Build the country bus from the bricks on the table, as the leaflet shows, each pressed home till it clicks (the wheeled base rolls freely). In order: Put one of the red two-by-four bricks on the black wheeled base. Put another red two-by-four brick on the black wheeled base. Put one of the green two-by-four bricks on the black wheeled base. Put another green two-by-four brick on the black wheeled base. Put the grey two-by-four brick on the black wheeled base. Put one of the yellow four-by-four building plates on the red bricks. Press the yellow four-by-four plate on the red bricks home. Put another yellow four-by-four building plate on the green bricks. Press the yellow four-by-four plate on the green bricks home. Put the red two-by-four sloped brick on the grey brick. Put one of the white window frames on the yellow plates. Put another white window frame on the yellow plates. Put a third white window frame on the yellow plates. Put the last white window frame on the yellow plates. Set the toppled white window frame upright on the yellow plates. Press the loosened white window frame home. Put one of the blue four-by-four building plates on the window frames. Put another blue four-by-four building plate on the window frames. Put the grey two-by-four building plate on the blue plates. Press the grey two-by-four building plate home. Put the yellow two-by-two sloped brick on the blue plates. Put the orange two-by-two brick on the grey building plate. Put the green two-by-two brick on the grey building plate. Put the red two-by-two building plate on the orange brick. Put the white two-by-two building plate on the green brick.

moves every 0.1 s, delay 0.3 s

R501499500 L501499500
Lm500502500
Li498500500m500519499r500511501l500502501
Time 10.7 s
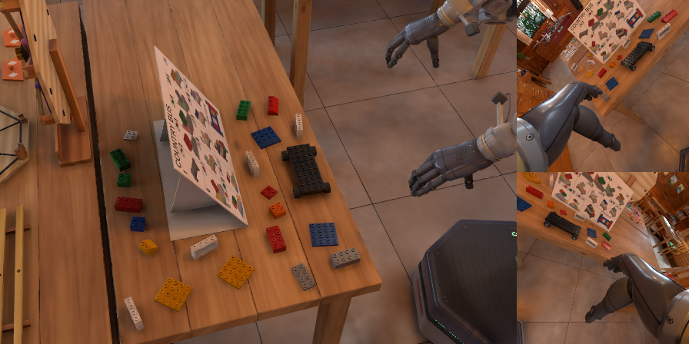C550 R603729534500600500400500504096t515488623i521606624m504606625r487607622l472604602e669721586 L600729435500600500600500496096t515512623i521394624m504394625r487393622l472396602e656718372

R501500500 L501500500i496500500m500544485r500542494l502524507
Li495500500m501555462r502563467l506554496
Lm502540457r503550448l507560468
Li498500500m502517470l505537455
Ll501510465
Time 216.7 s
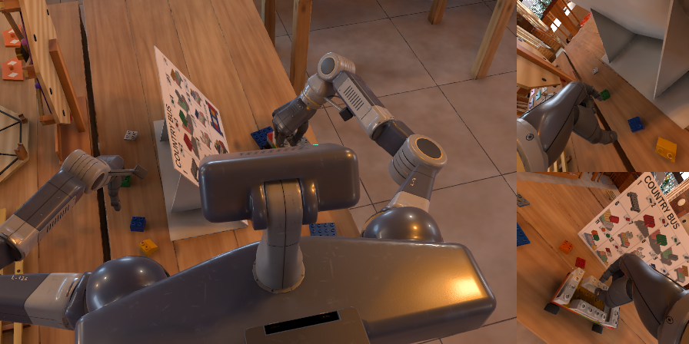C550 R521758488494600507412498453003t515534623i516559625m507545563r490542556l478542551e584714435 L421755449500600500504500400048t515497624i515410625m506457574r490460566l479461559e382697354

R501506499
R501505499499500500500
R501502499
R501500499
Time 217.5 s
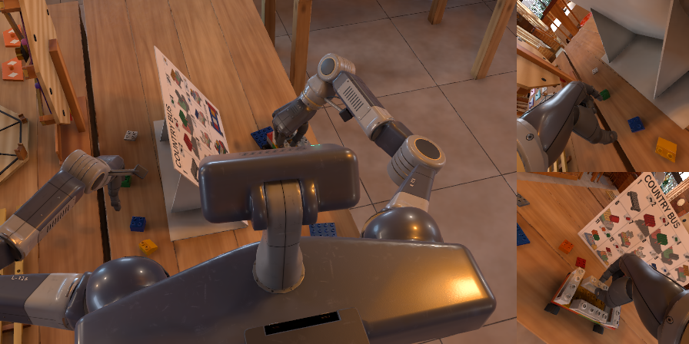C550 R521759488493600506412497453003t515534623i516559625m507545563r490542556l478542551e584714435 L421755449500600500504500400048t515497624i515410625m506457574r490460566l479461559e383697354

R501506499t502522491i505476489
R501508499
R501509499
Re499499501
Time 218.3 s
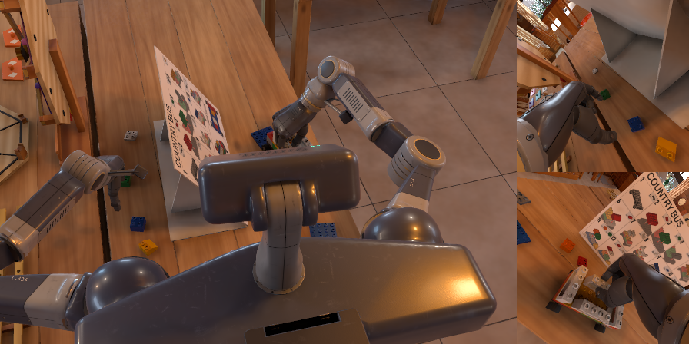C550 R521761488494600506412497453000t515539622i517552623m507545563r490543556l478542551e584714435 L421755449500600500504500400048t515497624i515410625m506457574r490460566l479461559e383697354

R503495495
R504498493
R505499491
R506498489
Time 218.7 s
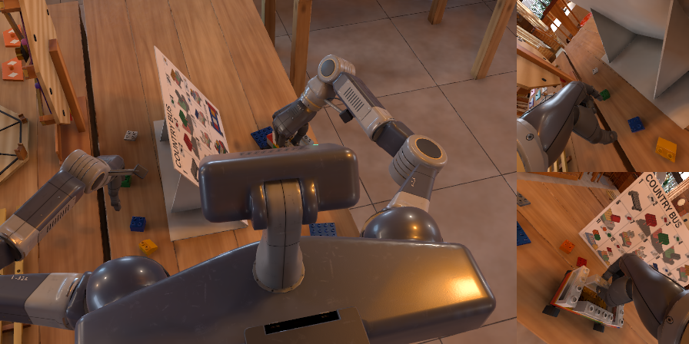C550 R522759487494600506412497453000t515540622i517552623m507545563r490543556l478542551e585714434 L421755449500600500504500400048t515497624i515410625m506457574r490460566l479461559e382697354

R507498486
R508499486
R508499486
R507499487
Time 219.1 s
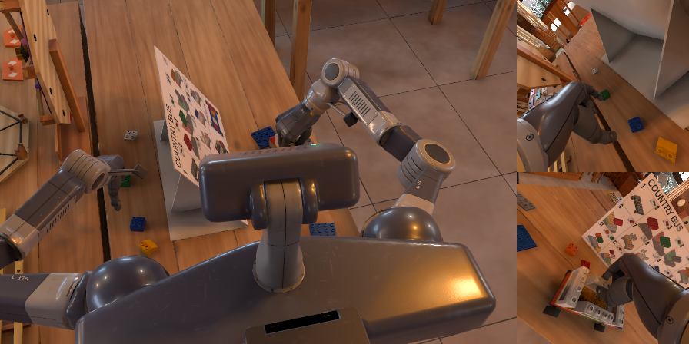C550 R524759483493600506412497453000t515540622i517552623m507545563r490543556l478542551e589715433 L421755449500600500504500400048t515497624i515410625m506457574r490460566l479461559e382697354

R506499489
R504499491
R503499493
R502499496
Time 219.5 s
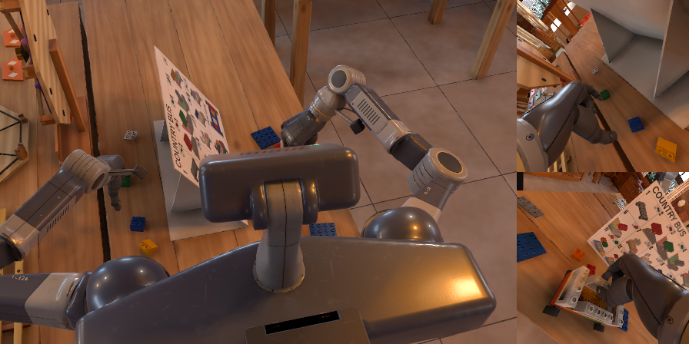C550 R527759478493600506412497453000t515540622i517552623m507545563r490543556l478542551e594718429 L421755449500600500504500400048t515497624i515410625m506457574r490460566l479461559e382697354

hold
R501499498t505518493i503485494
hold
hold
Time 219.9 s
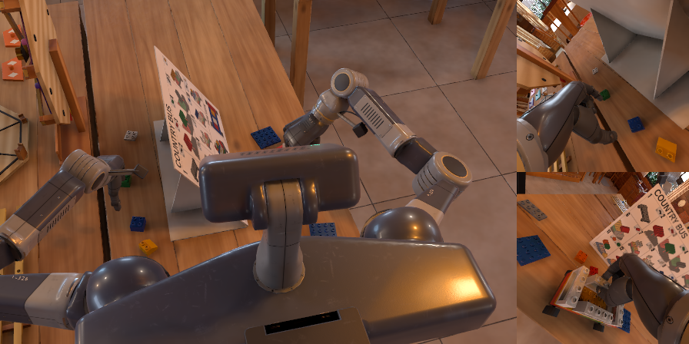C550 R528759476494600506412497453000t515540622i517552623m507545563r490543556l478542551e597719427 L421755449500600500504500400048t515497624i515410625m506457574r490460566l479461559e382697354

hold
Rt502517493i503483492
hold
Rt502518492i503481491
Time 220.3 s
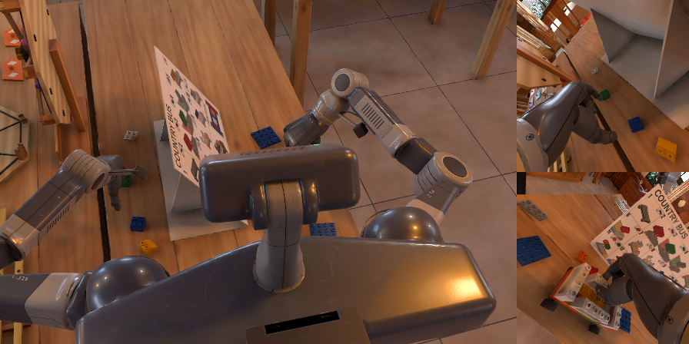C550 R528759476494600506412497453000t517540622i517553624m507545563r490543556l478542551e597719427 L421755449500600500504500400048t515497624i515410625m506457574r490460566l479461559e382697354

hold
R500498499
hold
hold
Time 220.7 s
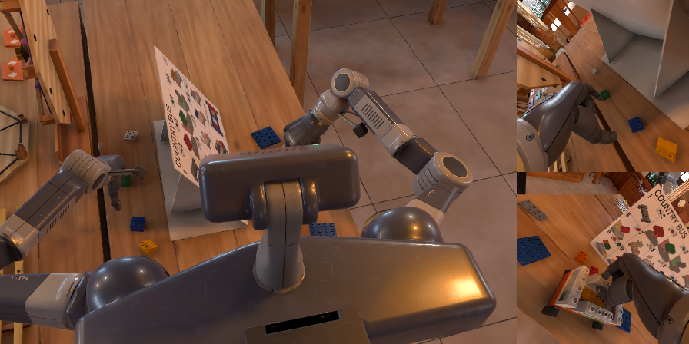C550 R528759476493600506412497453000t516540622i517553624m507545563r490543556l478542551e597719427 L421755449500600500504500400048t515497624i515410625m506457574r490460566l479461559e382697354

hold
hold
hold
hold
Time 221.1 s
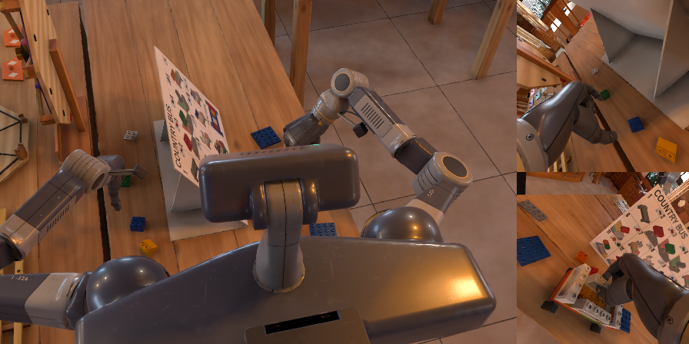C550 R528759476493600506412497453000t516540622i517553623m507545563r490543556l478542551e597719427 L421755449500600500504500400048t515497624i515410625m506457574r490460566l479461559e382697354

hold
hold
R501501499
R501503498e501498500
R501504498
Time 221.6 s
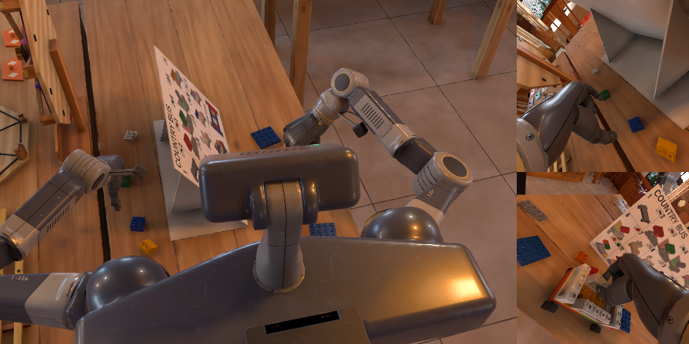C550 R528759476493600506412497453000t516540622i517553623m507545563r490543556l478542551e597719427 L421755449500600500504500400048t515497624i515410625m506457574r490460566l479461559e382697354

R500503498
R500503498
R501503498
R501502498
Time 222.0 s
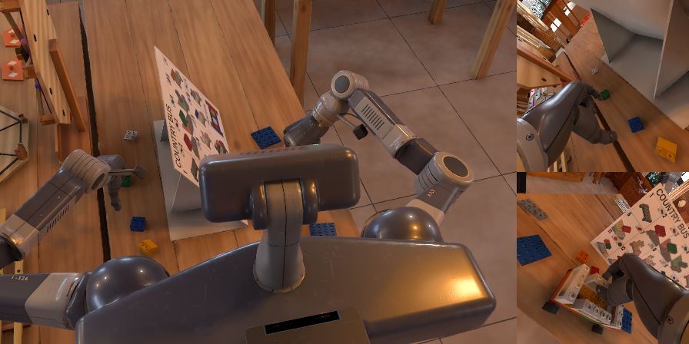C550 R528761475493600506412497453000t516540622i517553623m507545563r490543556l478542551e597719427 L421755449500600500504500400048t515497624i515410625m506457574r490460566l479461559e382697354

R501501499
R500500499
hold
hold
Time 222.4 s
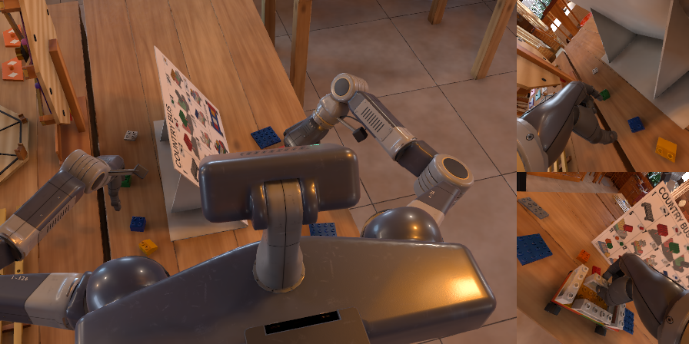C550 R528762475493600506412497453000t516540622i517553623m507545563r490543556l478542551e598720427 L421755449500600500504500400048t515497624i515410625m506457574r490460566l479461559e382697354

hold
Rt502513495i502487494
R501500499t501504499i501496499
Rt500499500i500501500
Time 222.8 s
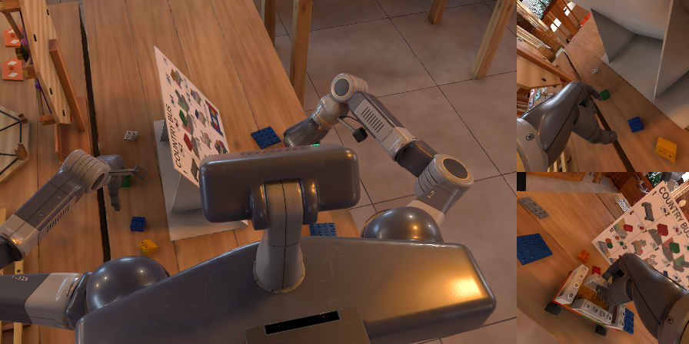C550 R528762475493600506412497453000t516540622i517553623m507545563r490543556l478542551e597720427 L421755449500600500504500400048t515497624i515410625m506457574r490460566l479461559e382697354

Rt500498500i500502500
Rt500497500i499503500
Rt500496500i499503500
hold
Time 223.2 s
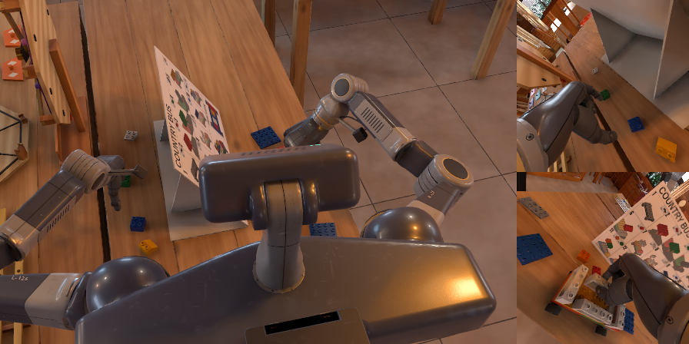C550 R528762475493600506412497453000t516539622i517554624m507545563r490543556l478542551e597720427 L421755449500600500504500400048t515497624i515410625m506457574r490460566l479461559e382697354

Rt500496501i500505501m500500502r500500503l501498503
Rt499495501i499506501m500499507r500499504l501497505
Rt499495502m500499505r500498507l501498506
Ri499503500
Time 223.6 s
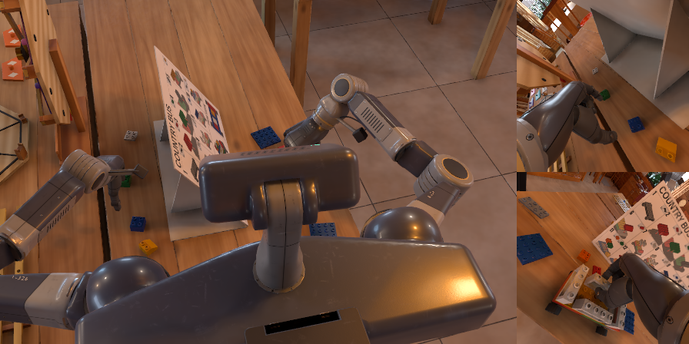C550 R528763475494600506412497453001t516535622i516558624m507545563r490543556l478542551e597720427 L421755449500600500504500400048t515497624i515410625m506457574r490460566l479461559e382697354

R500500499t500498501m500499504r500501503l500500504
Ri500501500r500500502l500500502
R499500498r500500502l500500502
R499499498m499500502r500499502
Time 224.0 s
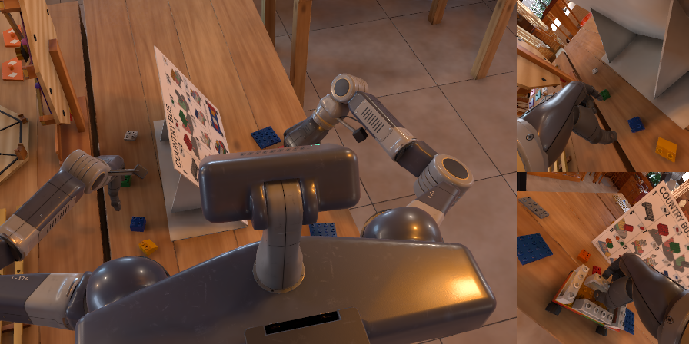C550 R528763475494600506412497453009t515530624i515563625m507544569r490541563l479539557e597720427 L421755449500600500504500400048t515497624i515410625m506457574r490460566l479461559e382697354

Rm499501502
R500499499
R500499499
R500498499
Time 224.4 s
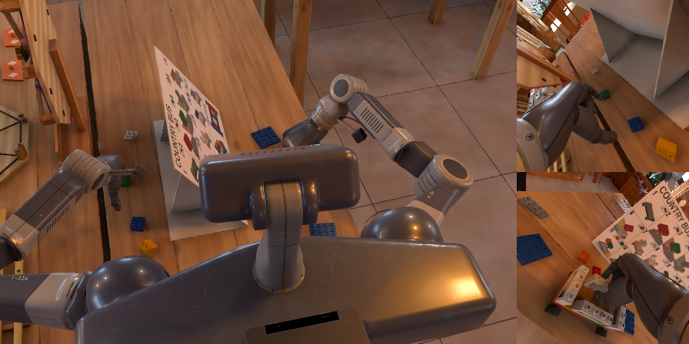C550 R528763475494600506412497453010t515529625i515564625m506543573r490541566l478539560e597720427 L421755449500600500504500400048t515497624i515410625m506457574r490460566l479461559e382697354

R501494499500500501500
R501491499
R502490499499500502500
R502491499
hold
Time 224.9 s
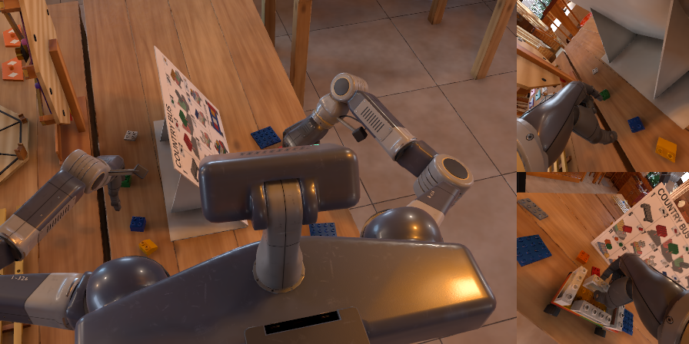C550 R528761475493600506412496453010t515529625i515564625m506543574r490541566l478539560e597720427 L421755449500600500504500400048t515497624i515410625m506457574r490460566l479461559e382697354

R500498499
hold
hold
R500499499500501500500t500506500i500497501
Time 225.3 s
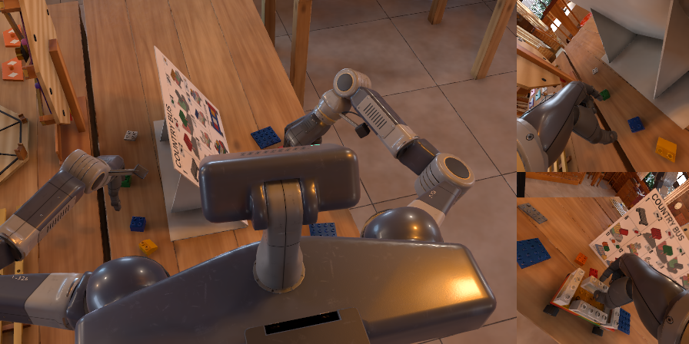C550 R528758475491599505412495453010t515529625i515564625m506543574r490541566l478539560e598719427 L421755449500600500504500400048t515497624i515410625m506457574r490460566l479461559e382697354

hold
R500499500t500506500i500496500
Rt500501500i500495500
Rt501506498i501493498
Rt501514495i502487495m500500497r500500497l501500498
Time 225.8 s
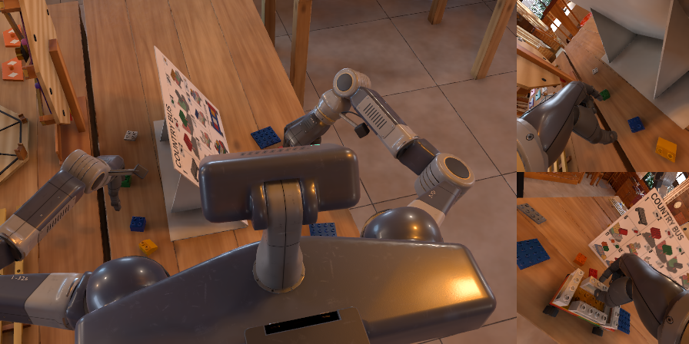C550 R528758475491600505412495454006t515532625i515563626m506543574r490541566l478539560e598719427 L421755449500600500504500400048t515497624i515410625m506457574r490460566l479461559e382697354

R501501499t502522492i503481492
R501502499t502521492i503482493m500500497r500500497l501500497
R502502499m500500497r500500497
R502503500m500500497l501500498
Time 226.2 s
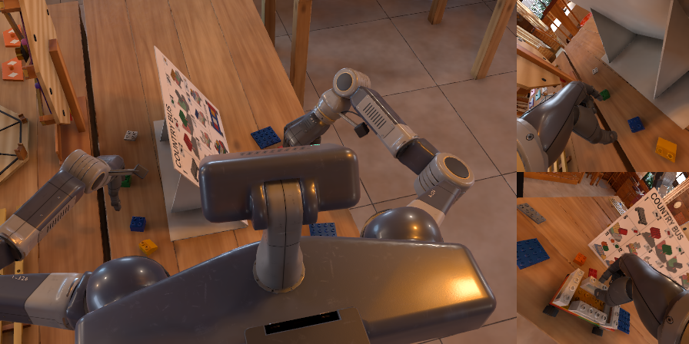C550 R528758475491600505412495453003t515533625i516559625m506544573r490541565l479539559e598719427 L421755449500600500504500400048t515497624i515410625m506457574r490460566l479461559e382697354

R502503500t502519493i503481492m500500497r500500497l500500498
hold
R502504500m500500497r500501497l500500498
R501503500
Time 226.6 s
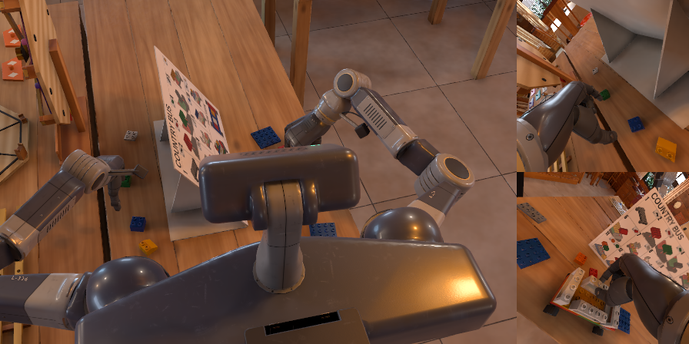C550 R528759475491599505412495453002t515535624i516560625m506544569r490540561l479539556e598719427 L421755449500600500504500400048t515497624i515410625m506457574r490460566l479461559e382697354

R501501499m500500497r500501497l500501498
R501499499
Rm500501498r500501498l500501498
hold
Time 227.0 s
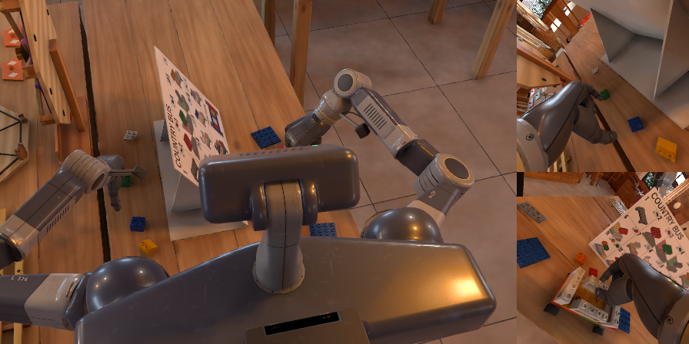C550 R528759475491599505412494453002t515535624i516560625m506544566r490541558l479540554e598719427 L421755449500600500504500400048t515497624i515410625m506457574r490460566l479461559e382697354

hold
R501501499
R501503499
R502504500
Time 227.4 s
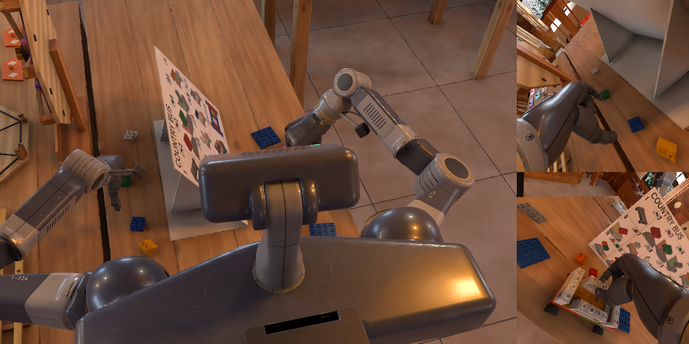C550 R528758475491600505412495453002t515535624i516560625m506545564r490542556l478541551e598719427 L421755449500600500504500400048t515497624i515410625m506457574r490460566l479461559e382697354

R502505500
hold
R502504500
hold
